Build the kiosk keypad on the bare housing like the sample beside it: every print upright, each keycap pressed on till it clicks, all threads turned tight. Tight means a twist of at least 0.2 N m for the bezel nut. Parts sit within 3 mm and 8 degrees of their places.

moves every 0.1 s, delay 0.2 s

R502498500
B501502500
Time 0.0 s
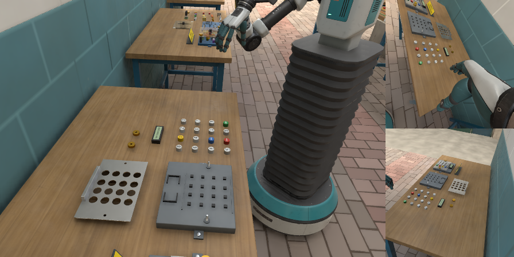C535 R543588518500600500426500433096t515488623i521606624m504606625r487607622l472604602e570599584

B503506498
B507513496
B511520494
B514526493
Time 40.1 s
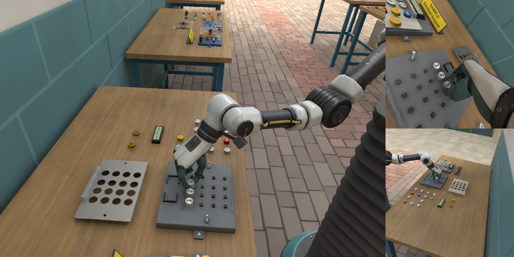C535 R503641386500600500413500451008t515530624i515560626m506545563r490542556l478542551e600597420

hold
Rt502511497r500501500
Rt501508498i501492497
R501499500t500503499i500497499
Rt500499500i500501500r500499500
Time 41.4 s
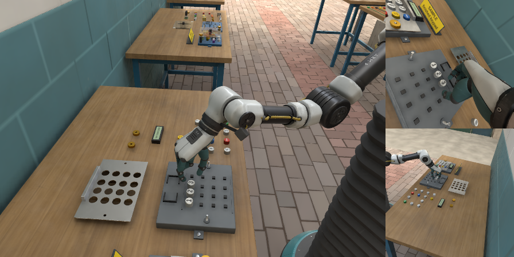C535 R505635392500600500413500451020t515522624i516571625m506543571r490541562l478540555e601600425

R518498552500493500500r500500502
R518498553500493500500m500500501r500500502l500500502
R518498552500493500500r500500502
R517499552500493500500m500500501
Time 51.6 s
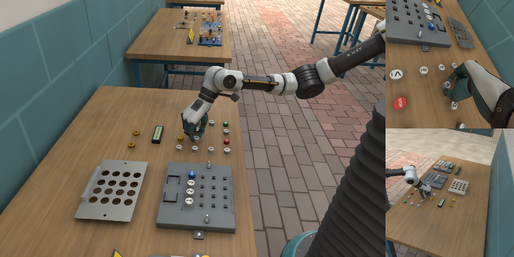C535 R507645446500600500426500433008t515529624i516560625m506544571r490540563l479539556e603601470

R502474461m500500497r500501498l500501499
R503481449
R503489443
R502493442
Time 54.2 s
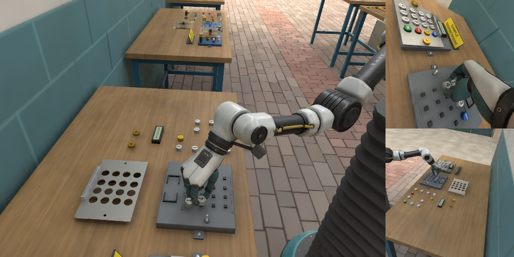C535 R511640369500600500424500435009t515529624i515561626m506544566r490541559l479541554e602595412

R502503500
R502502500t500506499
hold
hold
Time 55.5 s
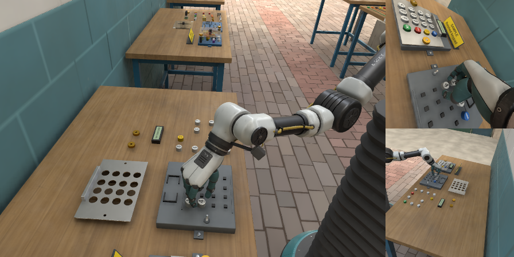C535 R511637370500600500424500435022t515521624i515571626m506545569r491540562l479540555e603597414

R515494548i500499500m500500502r500500502
R516498550m500500502l500500502
R516498550m500500502r500500502
R516499551
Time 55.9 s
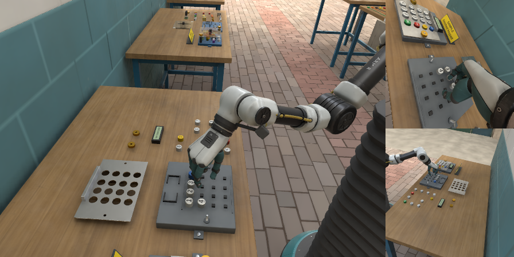C535 R516634387499600500424500435021t515522624i515572626m506545571r491539564l478540557e607606427

R516498550500499499500r500501501l501499501
R517498550m500499501
R517498550500499500500
R517499551m500499501
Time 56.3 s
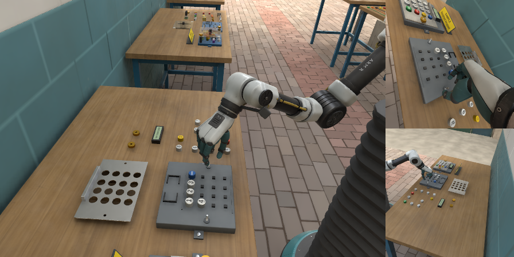C535 R522634409500600500424500435020t515523624i515571626m506544573r491540566l479539559e611612449

R516499551500499500500m500500501
R516499550
R516499549
R516502550
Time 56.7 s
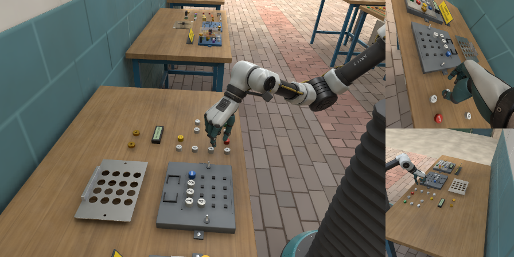C535 R528634430499600500425500434020t515523624i515571626m506543574r491540566l479539559e617608477

R516505548500499500500
R513509541
R510513532
R506515519
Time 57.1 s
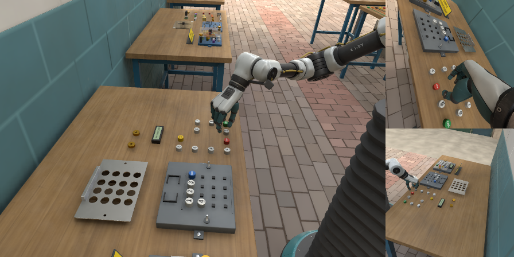C535 R534636451500600500426500433020t515523624i515571626m506543574r491540566l479539559e623590505

R503513508
R501507502
hold
hold
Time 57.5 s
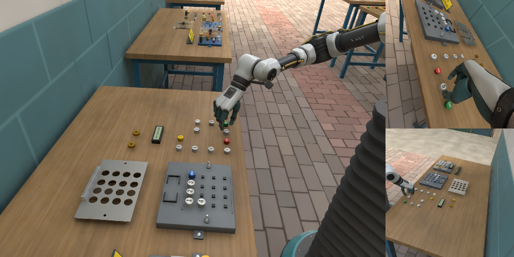C535 R535642458500600500426500433020t515523624i515571626m506543574r491540566l479539559e625586509

R501499499
hold
hold
hold
R501507498t500505500i500494499
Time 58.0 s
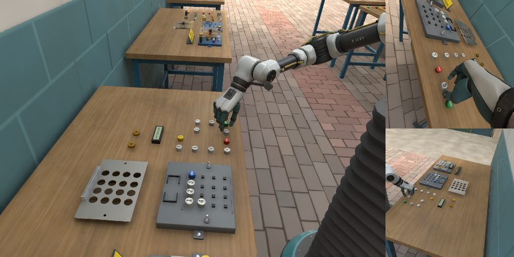C535 R536642459500600500426500433020t515523624i515571626m506543574r491540566l479539559e625587509

R501514498
R501512498i500494500
R500504499t500504500
Rt500504500i500496500
Rt500504500i500495500
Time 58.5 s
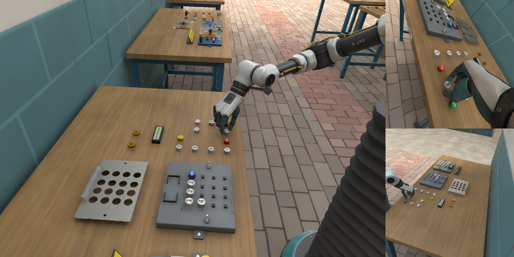C535 R536647458500600500426500433012t515527624i516565625m506543574r491540566l479539559e626591506

Rt500501500i500497500
R500499499t500503499i500496499m500500499
Rt501508498i501492497m500500497r499500497l500500498
R501498499t501512496i502489496
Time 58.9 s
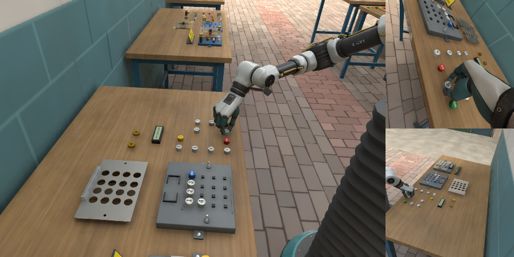C535 R536647458500600500426500433009t515529625i515563626m506543574r491540566l479539559e626591506

R501492499t501511497i502490497m500500497r500500497l501500497
R500484496t501512497m500500497r500500497
R497475489i501490497m500500497l501501497
R494471479i501489497m500500497r500500497
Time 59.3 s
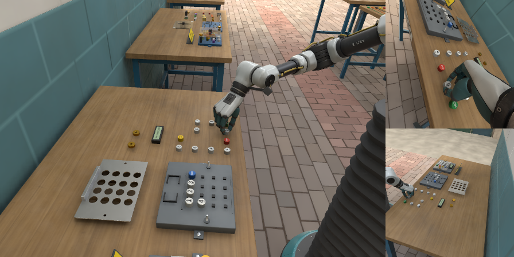C535 R536645458500600500426500433007t515530624i516561625m506544571r490540563l479539557e626589507

R489474466
R486481454m500500497r500501497l500500498
R484488447
R483494446m500500497r500501498l500500498
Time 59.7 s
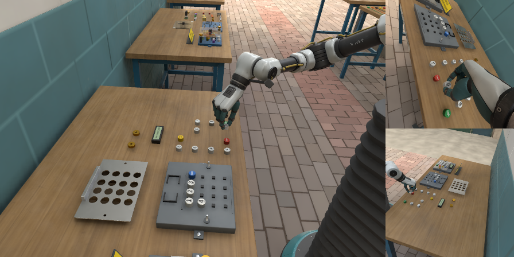C535 R532635448499600500426500433007t515531624i515562626m506544568r490540560l479540554e621599495

R484497447
R484498447m500501498r499501498l500501499
R484498447
R485499447
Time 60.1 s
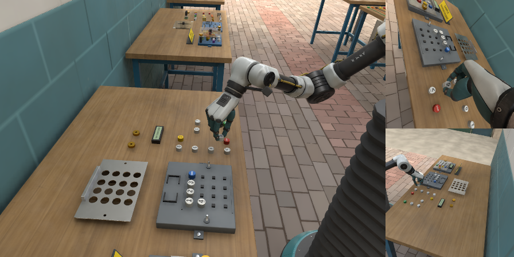C535 R526633426500600500426500433007t515531624i515562626m507544564r490541557l479540552e613611463

R485498447500500500500t500511497m500500499r500502499l500501499
R485498447
R484498447
R485499448
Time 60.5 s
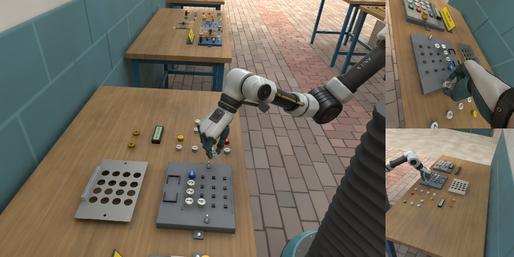C535 R519633403501600500426500433008t515531624i515562626m507545563r490543556l478541551e608609437

R487500455
R490502462
R493504474
R496504484
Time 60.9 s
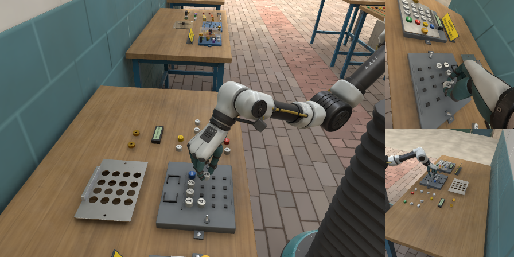C535 R513634383501600500426501433007t515531624i515562626m507545563r490543556l478542551e604601421

R499503493
hold
hold
hold
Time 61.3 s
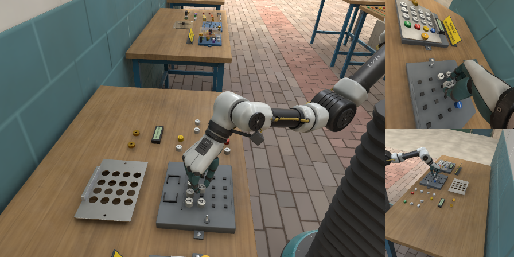C535 R511636377500600500426500433007t515531624i515562626m507545563r490543556l478542551e603599418

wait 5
R501498500
hold
R501498500
hold
hold
R502504500500499500500
R502509499500497500500
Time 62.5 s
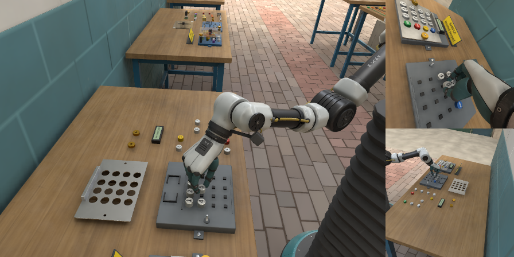C535 R511636377500600500426500433007t515531624i515562626m507545563r490543556l478542551e603599418

R502509499
R501505499
R502503500
R502503500
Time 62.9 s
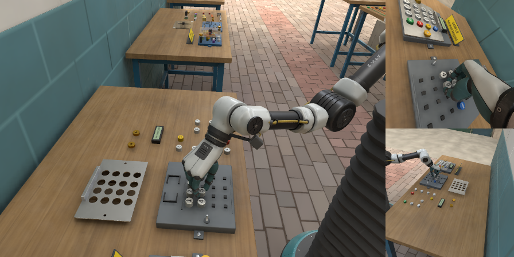C535 R511640377500600500428500431007t515531624i515562626m507545563r490543556l478542551e603599418

hold
hold
Rt501508498i501491497
R501498500t500503499i500497499
